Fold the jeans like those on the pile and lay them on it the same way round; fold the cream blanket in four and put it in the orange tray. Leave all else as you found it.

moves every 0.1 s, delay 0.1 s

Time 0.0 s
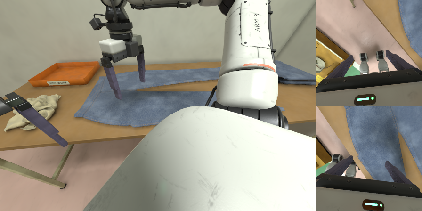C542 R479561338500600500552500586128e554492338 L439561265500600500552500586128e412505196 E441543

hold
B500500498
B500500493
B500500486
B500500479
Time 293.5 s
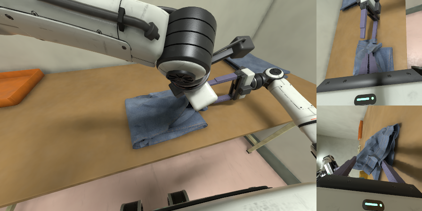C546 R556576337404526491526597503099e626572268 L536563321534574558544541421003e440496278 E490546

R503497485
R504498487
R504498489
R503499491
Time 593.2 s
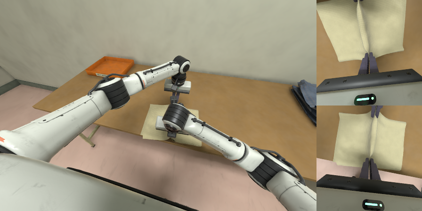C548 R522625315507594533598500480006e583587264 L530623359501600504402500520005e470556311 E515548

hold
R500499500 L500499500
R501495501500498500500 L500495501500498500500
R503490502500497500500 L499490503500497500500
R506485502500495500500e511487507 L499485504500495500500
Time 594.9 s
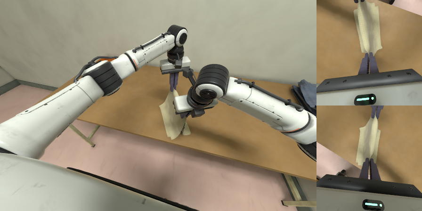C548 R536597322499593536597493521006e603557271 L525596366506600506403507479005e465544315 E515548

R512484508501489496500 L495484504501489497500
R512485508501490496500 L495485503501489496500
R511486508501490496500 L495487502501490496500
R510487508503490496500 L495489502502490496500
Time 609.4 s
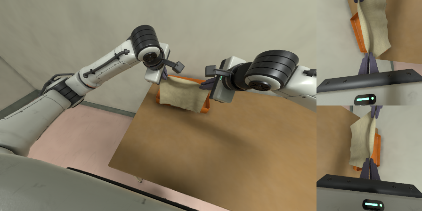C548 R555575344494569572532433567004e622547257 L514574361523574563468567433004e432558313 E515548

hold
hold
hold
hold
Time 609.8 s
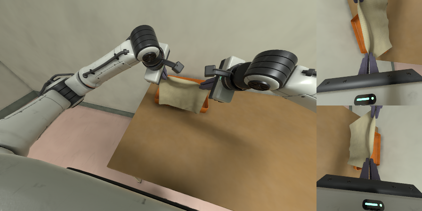C548 R555575345494569572532433567004e621547257 L514574361523574563468567433004e431558313 E515548

hold
hold
hold
hold
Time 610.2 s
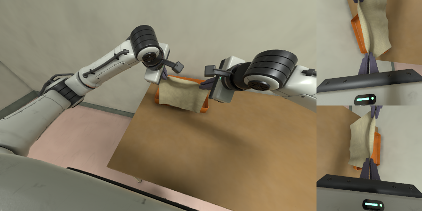C548 R555575345494569572532433567004e621547257 L514574361523574563468567433004e431558313 E515548

hold
hold
hold
hold
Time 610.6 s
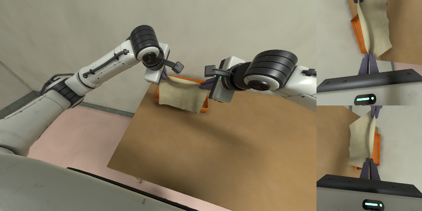C548 R555575345494569572532433567004e621547257 L514574361523574563468567433004e431558313 E515548

hold
hold
hold
hold
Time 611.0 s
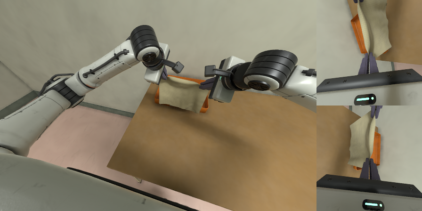C548 R555575345494569572532433567004e621547257 L514574361523574563468567433004e431558313 E515548

hold
hold
hold
hold
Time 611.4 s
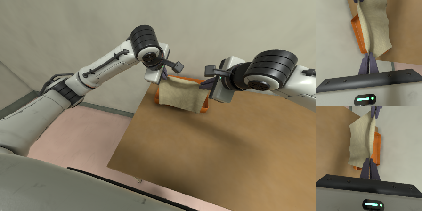C548 R555575345494569572532433567004e621547257 L514574361523574563468567433004e431558313 E515548

R500500501 L500500501
R502498506501500500500 L502498505501499499500
R505495513503499499500 L504495511503499499500
R507492521505498498500 L506493518505498499500
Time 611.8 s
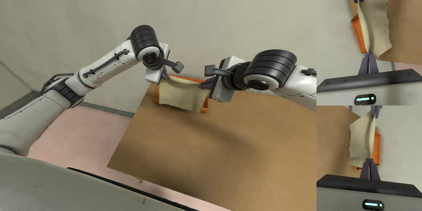C548 R556574346494568573531432567004e621547258 L514573363524573564469568433004e432557313 E515548

R509491525506498498500 L507492523506498498500
R509492528506498498500 L508492525506498497500
R509492529506497498500 L508492525506497497500
R509494528507497498500 L508494525506497498500
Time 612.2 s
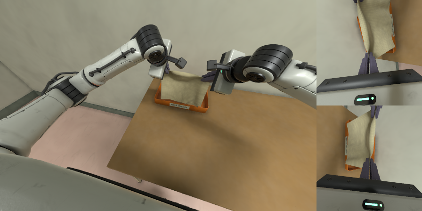C548 R559571358493563577527426562004e620547259 L517570373523567570473574438004e435557314 E515548

R510495528507498498500 L507496525506498498500
R509498530507498498500 L508497526507498498500
R509499531507498498500 L507498528507498498500
R509500532506499498500 L508499529506498498500
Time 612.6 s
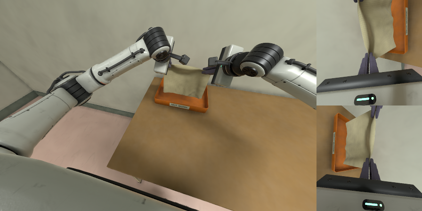C548 R563569369492556582523421557004e619548260 L520569383523561576477579443004e438557314 E515548

R510499533506499498500 L508500530506499498500
R509500533507498498500 L508501530507499497500
R509501533507498498500e490502509 L508502530507498497500
R509502533507499498500e488500511 L509502530506498498500
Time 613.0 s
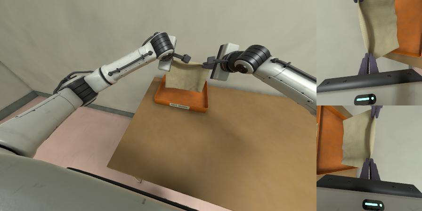C548 R568570385491548587518415549004e614550265 L524569397522552583482585451004e444557314 E515548

R509501532507499499500e487502511 L509502529506499498500
R508502531506498499500 L507502528507499498500
R508503529506498498500 L506503526507498498500
R507502526507499498500 L507504524506499498500
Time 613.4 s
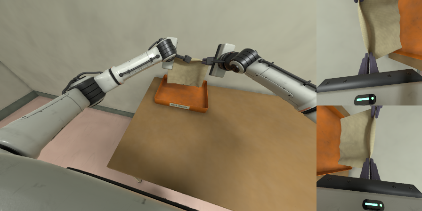C548 R572571399490541591515410542004e607550270 L528570410521543587485590459004e451557314 E515548

R506503523506500498500 L507505522505499498500
R505505522505500499500 L506505522505499498500
R505507522505500499500 L506507521505500498500
R506509520504500499500 L505509520505500499500
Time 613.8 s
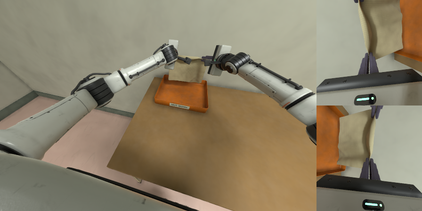C548 R574572408490534593513407535004e602551273 L530572419521537590488593465004e456557314 E515548

R505510518504500499500 L505510518504500499500
R504509514504500499500 L504510514504500499500
R503511511504500499500 L503510510504500499500
R502512508503501499500 L502511507503500499500
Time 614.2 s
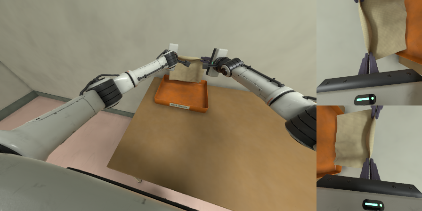C548 R576577416490528595511405529004e592552278 L533577427522530593489595471004e465558312 E515548

R502512506 L501512505
R501511504501500500500 L501512503
R502509503 L501511502501500500500
R501508501501500500500 L501508501
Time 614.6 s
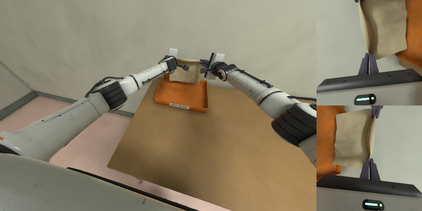C548 R577582419491526596510404527004e587552280 L533582429522528593490596473004e468559311 E515548

R501505501 L499506501
L500502500
hold
hold
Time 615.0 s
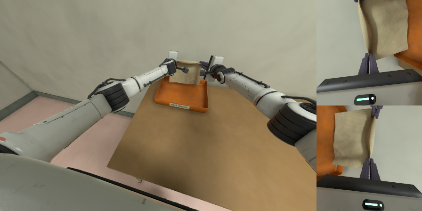C548 R577584419491525596510404526004e586552280 L533584430522528594490596474004e469559310 E515548

L500500500500500499500
hold
hold
hold
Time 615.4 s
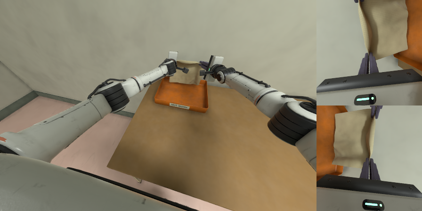C548 R577584419491525596510404526004e586552280 L533584430522528594490596474004e469559310 E515548

hold
hold
hold
hold
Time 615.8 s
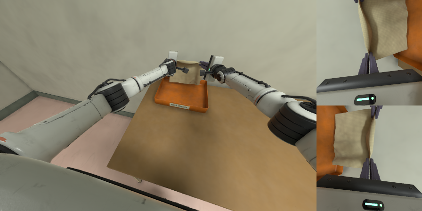C548 R577584419491525596510404526004e586552280 L533584430522528594490596474004e469559310 E515548

hold
hold
hold
hold
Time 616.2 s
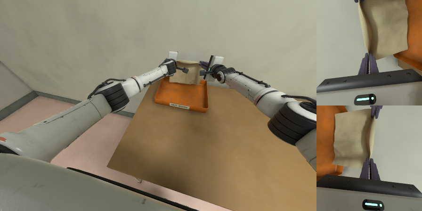C548 R577584419491525596510404526004e586552280 L533584430522528594490596474004e469559310 E515548

hold
R500503500 L500501500
R500506500 L500503500
R499509499 L500505499
R498512498 L500507498
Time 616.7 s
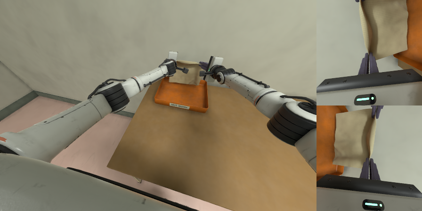C548 R577586419491525596510404526004e585553280 L533585430522528594491596474004e469560310 E515548

R496514496500499500500e500514496 L499508498
R497514494499500500500e504522493 L499510496499500501500
R499513491498500500500e508527489 L498511492498500501500
R500512488498500501500 L497511488497500501500
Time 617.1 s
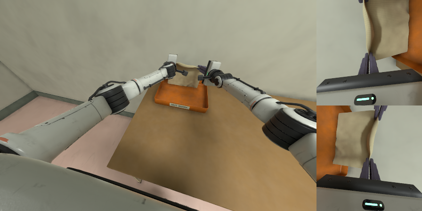C548 R575592417490527596510404528004e587561278 L533589428522529593490596473004e467562310 E515548

R499511485498500501500 L495511485497500501500
R497509484497500501500 L495510482496500501500
R496509482496501501500 L495510481496500501500
R495510482496500501500 L495510481496500501500e482506501
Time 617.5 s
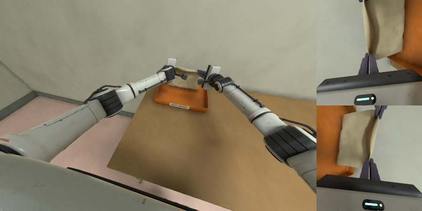C548 R575597410490531595512406532004e592570271 L531593421521534592488594468004e459567310 E515548

R496510483496500501500 L495511483495500501500
R495508485496500501500 L495509485495500501500
R496507488496500501500 L497508488496500501500
R497505492 L498505492497500501500
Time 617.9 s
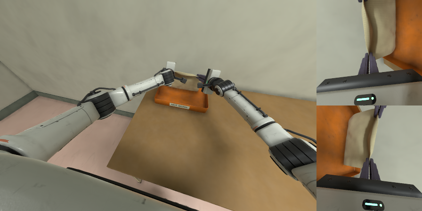C548 R573600404490536593513408537004e595574268 L529597414521540589487592462004e454569310 E515548

R499503496 L499503496
R500501499499500500500
hold
hold
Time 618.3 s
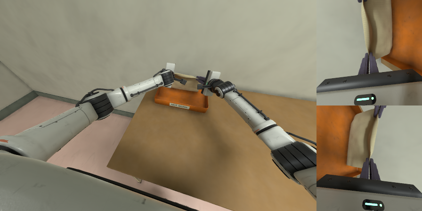C548 R572602402490539592514409540004e596575266 L529599412521542588486591460004e453569310 E515548

hold
hold
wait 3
R498503495498500501500 L499503495498500500500
R497506490495500502500 L497507490495500501500
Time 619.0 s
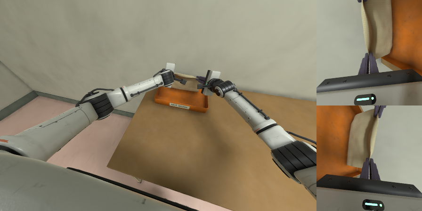C548 R572602401490539591514409540004e596575266 L529599412521543588486590460004e453569310 E515548

R497509486493500502500 L496511485493500502500
R496511484491500502500 L496513482492500502500
R495513483490500503500 L495514481490500503500
R495513483490499503500 L494514483490500503500
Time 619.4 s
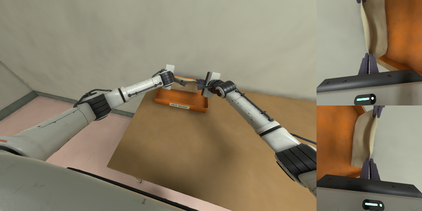C548 R571605396489547587516414549004e599575265 L527603406520551584484586452004e450570310 E515548

R496514483490499503500 L495515483490500503500
R496514483490500503500 L496517482489500503500
R495515484489500502500 L496516483489500503500
R495515485489500502500 L495517484489500503500
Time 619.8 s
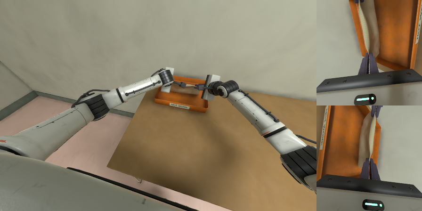C548 R568612388486561578520424562004e601575263 L525611398517566574480575437004e449570310 E515548

R496514486489500503500 L496517485489500503500
R497514487489500503500 L497517486490500503500
R497514488489500503500 L497516487490500503500
R496514488489500503500 L496517487489500503500
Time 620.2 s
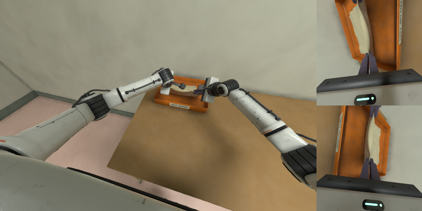C548 R567618382484570569523435572004e601574264 L523617392514576564477565428004e450570310 E515548

R497513489489500503500 L496516489489500503500
R498513490490500503500 L497515489490500502500
R498512492492500502500 L498514491492500502500
R497512492493500502500 L498514492493500502500
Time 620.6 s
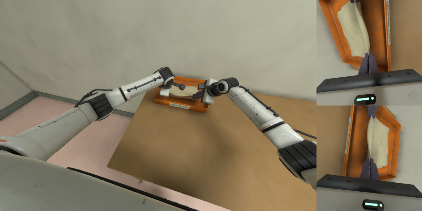C548 R566624377480580556526449582004e598573267 L521625386510586550475551418004e453570309 E515548

R498511494494500501500 L499512494494500502500
R499510495495500501500 L499510495496500501500
R499507496497500501500 L499507496497500501500
R499505497498500501500 L498506498
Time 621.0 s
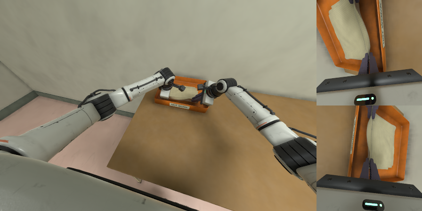C548 R565629375478584549527456586004e596572268 L521630384508590543473544414004e455570309 E515548

L500502499499500500500
hold
hold
hold
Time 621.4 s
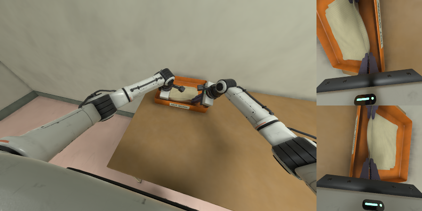C548 R565630374478585548527458586004e596572268 L521631383508590542473542413004e456570309 E515548

R500500499
R500500497 L499500499
R499501494
R498501493 L499501498501500500500
R498500494501500500500 L500501498
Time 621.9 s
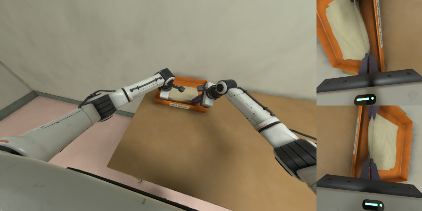C548 R564630372478584549527457586004e597574267 L520631383508590542473543414004e455571309 E515548

R499500494 L499501498
R499500495 L499500498
R499500497 L500500498501500500500
hold
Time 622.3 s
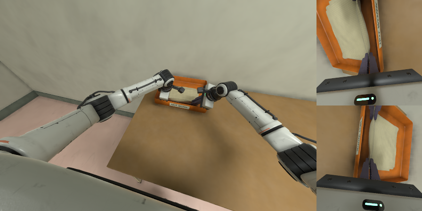C548 R564630370478584549527456586004e599575265 L520631382508590543473544414004e454571309 E515548

hold
hold
R500500500
R500500501501500499500 L500500501
R501500503502500499500 L501500503502500499500
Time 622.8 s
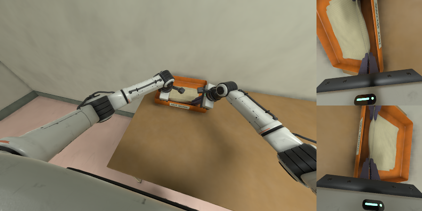C548 R564630371478584550527456586004e599575265 L520631382508590544473544414004e454571309 E515548

R502501505503500499500 L501501505504500499500
R503501508505500499500 L501501506505500499500
R503501510506500498500 L502500507505500498500
R503501510506500498500 L502501508506500498500
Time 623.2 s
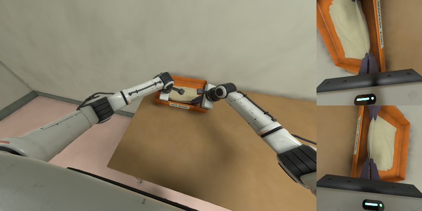C548 R565630374480581555526450583004e599576264 L521631384510586549474550417004e452573308 E515548

R502502509506500499500 L502501508506500498500
R502502508506500499500 L502501507505500499500
R502501507505500499500 L501501506504500499500
R501500506503500499500 L501501504504500499500
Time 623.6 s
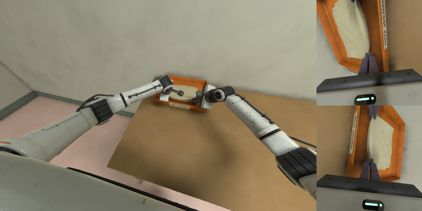C548 R566630377481576562524443578004e599577263 L522632388512582556475557422004e452574308 E515548

R501501504 L500500503
R501500502501500500500
hold
L501500500
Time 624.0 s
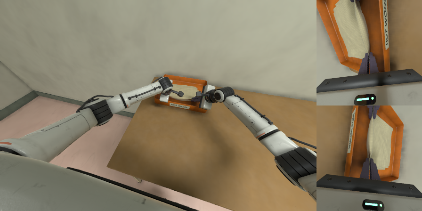C548 R566630378481575563524441577004e599578263 L522632388512581558476559423004e451575307 E515548

hold
L500500500500500499500
L500500500500501498500
L499500500499502497500
R501500500 L498500501498503496500
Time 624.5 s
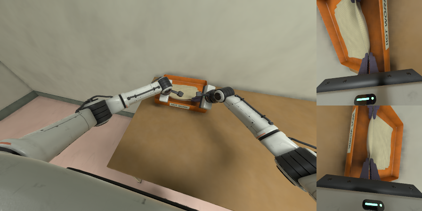C548 R566630378481575563524441577004e599578263 L522631388515581557476559423004e450575307 E515548

R502500500500499501500 L498500501498504496500
L498500500499504495500
R502500500501499501500 L498499500499503495500
L498499501499503496500
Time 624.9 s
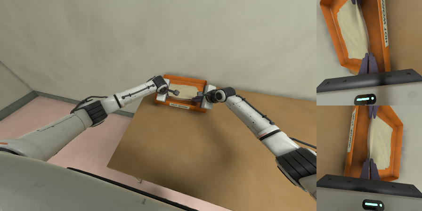C548 R566630378480575563524441577004e599578263 L521631388524581554476559423004e445576307 E515548

R501500500500500501500 L499499501499503497500
R501500500 L498500500499502498500
hold
L499500501500500499500
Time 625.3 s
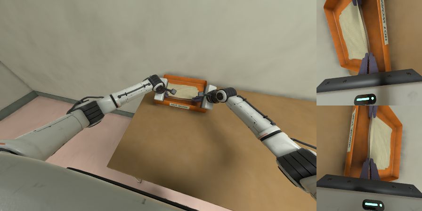C548 R566630378479575563524441577004e599578263 L521631388529580552476559423004e443576307 E515548

hold
hold
hold
R501500499504500499500 L498500499504500500500
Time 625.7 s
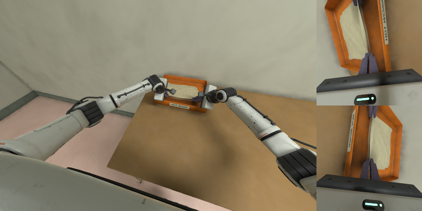C548 R566630378479575563524441577004e599578263 L521631389529580552476559423004e442576307 E515548

R501500498508500498500 L498500498507500499500e488505496
R500500497509500497500 L498501498509500498500
R501499498508500497513 L499499500509500498513
R500499500505500499500
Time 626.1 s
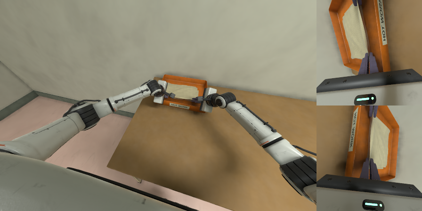C548 R566630377481567571522432570004e602581258 L521631388532573561478568430004e438579304 E515548

R501499501 L499499501502499499500
R500498502501500500500 L501498501
R500497502 L501498502500500500500
R500497502 L501498502
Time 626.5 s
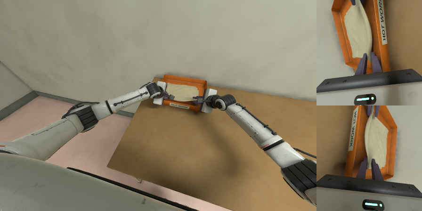C548 R567629378481566573522431569017e602582257 L521630389532571563479570431017e437579304 E515548

R500498501 L501498501
R499497499 L501496498
R498494496e506497498 L500494496
R499493493 L498493494
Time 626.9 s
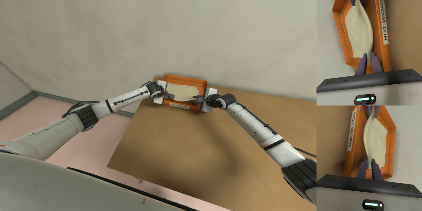C548 R567628377481566573522431568017e603581257 L521628388532571562478570431017e437579304 E515548

R498491491 L497492492
R497490490 L497490491
R497489491 L497489490
R497488491 L497488490
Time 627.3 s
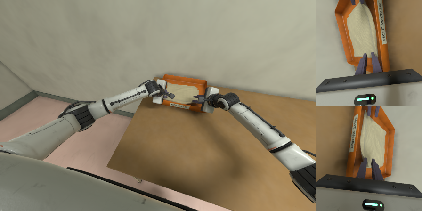C548 R566623373481566573522430568017e606581255 L519624384532571563478570432017e433579304 E515548

R497487490 L497487490
R497486490 L498486491
R498487491 L498486492
R499492495 L499492495
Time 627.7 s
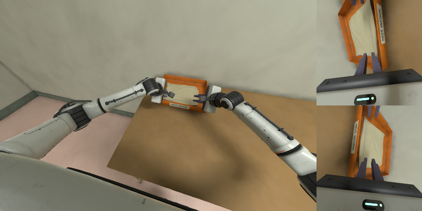C548 R565617369481566573522431568017e609580252 L518618380532571563479570431017e430577304 E515548

R499497499 L500497498
L500500500
hold
R499499499500500500503 L500499500500500500503
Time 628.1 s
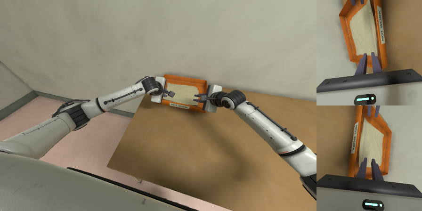C548 R564617369481566573522431569017e609580252 L518617379532571562478569431017e430577304 E515548

R499493496 L499493497
R499485492500500500506 L497485493500500500506
R499477488 L495478489
R499473485500500500505 L493473486500500500510
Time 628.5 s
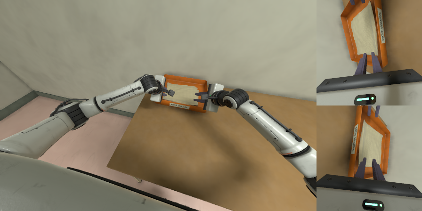C548 R564611366481566573522430568023e612578251 L517612377532571563479570431023e428576304 E515548

R500474483 L491473485
R501476481500499500513 L489476485500500500514
R502478481 L489478484
R503480480500500500521 L488479484500500500520
